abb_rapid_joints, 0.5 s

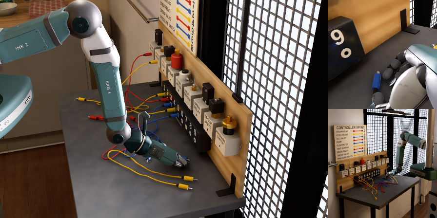R joints -12 62 113 -49 68, 617 159 5, 38 65 -65, 81 -58 -11, 17, tips 17 24 106, 17 69 107, 7 43 74. Torso joints 732. Base. Camera 722 -908 808, -12 86 -50, 99 14 0
MoveAbsJ [-12.3,62.0,112.6,-48.7,67.8], vmax, fine, tool0;
g_MoveTo 16.8;
Set_thumb [16.5,24.4,106.5];
Set_index [17.2,69.0,107.4];
Set_middle [6.6,43.4,73.6];
Set_torso [731.7];
Set_base [0.0,0.0,0.0];

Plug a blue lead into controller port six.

MoveAbsJ [-14.4,63.4,108.6,-47.0,66.6], vmax, fine, tool0;
g_MoveTo 17.2;
Set_thumb [15.9,23.9,105.7];
Set_index [16.8,69.2,107.4];
Set_middle [5.6,43.4,74.6];
